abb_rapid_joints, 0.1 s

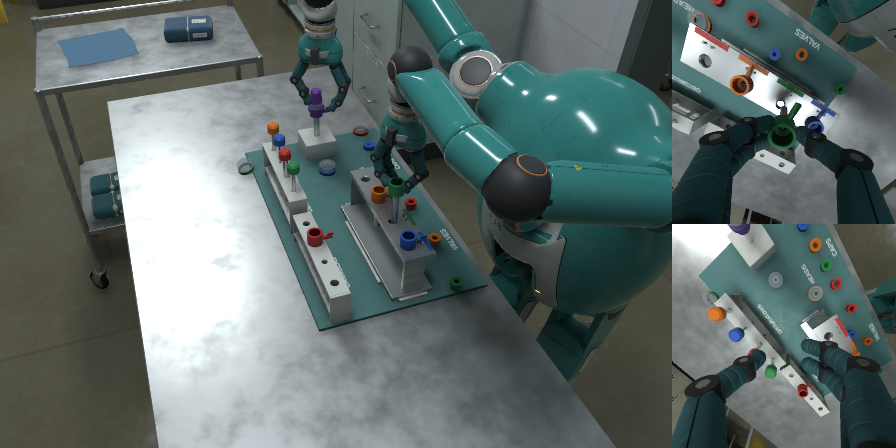R joints 67 124 -38 118 -58 94 73, 296 -431 272, 0 0 -100, -65 76 0, 38, tips 0 -29 145, 12 27 146, -12 27 147. L joints 119 10 -64 88 -79 97 -153, 295 -173 219, 2 -1 -100, -21 98 -2, 22, tips 0 20 145, 12 -18 146, -12 -20 146. Torso joints 465. Base. Camera 942 547 945, -43 -62 -65, -82 57 0
T_ROB_R: MoveAbsJ [66.8,123.9,-38.5,118.2,-57.6,93.9,72.7], vmax, fine, tool0;
T_ROB_R: g_MoveTo 38.2;
T_ROB_R: Set_thumb [0.0,-28.5,145.3];
T_ROB_R: Set_index [11.5,26.6,146.4];
T_ROB_R: Set_middle [-11.5,26.8,146.6];
T_ROB_L: MoveAbsJ [118.6,9.9,-63.8,87.7,-78.9,97.0,-153.1], vmax, fine, tool0;
T_ROB_L: g_MoveTo 21.9;
T_ROB_L: Set_thumb [0.0,19.9,145.0];
T_ROB_L: Set_index [11.5,-17.7,146.2];
T_ROB_L: Set_middle [-11.5,-20.5,146.2];
Set_torso [465.3];
Set_base [0.0,0.0,0.0];

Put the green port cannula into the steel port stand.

T_ROB_R: MoveAbsJ [66.8,123.8,-38.4,118.2,-57.6,93.9,72.8], vmax, fine, tool0;
T_ROB_R: g_MoveTo 38.1;
T_ROB_R: Set_thumb [0.0,-28.6,145.2];
T_ROB_R: Set_index [11.5,26.4,146.3];
T_ROB_R: Set_middle [-11.5,26.7,146.6];
T_ROB_L: MoveAbsJ [118.2,8.8,-64.7,88.3,-80.5,95.5,-152.0], vmax, fine, tool0;
T_ROB_L: g_MoveTo 6.7;
T_ROB_L: Set_thumb [0.0,1.2,137.6];
T_ROB_L: Set_index [11.5,-5.5,142.0];
T_ROB_L: Set_middle [-11.5,-1.6,138.4];
